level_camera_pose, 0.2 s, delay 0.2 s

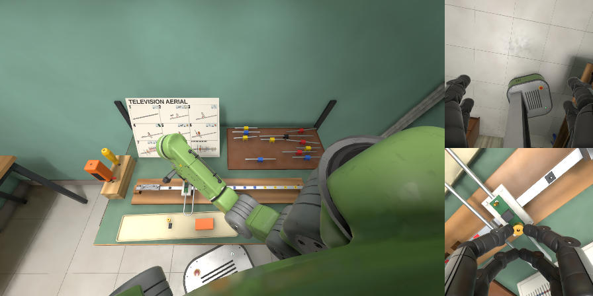R -145 694 330, 5 100 6, -79 0 62, 10, tips 18 -13 147, 18 13 146, -18 6 144, -18 -7 144. L -484 639 -311, 0 100 0, -15 0 99, 126, tips 18 74 147, 18 -74 147, -18 -74 147, -18 74 147. Base. Head -25 55. Camera 774, 0 82 57, 100 0 0
R464673332505600506421500562010t500500500i500500500m500500500r500500500 L379660172500600500485500599126t500500500i500500500m500500500r500500500 B500500500 E500500

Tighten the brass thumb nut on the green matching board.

R463673333504600506419500559010t500499500i500501500m500501500r500499500
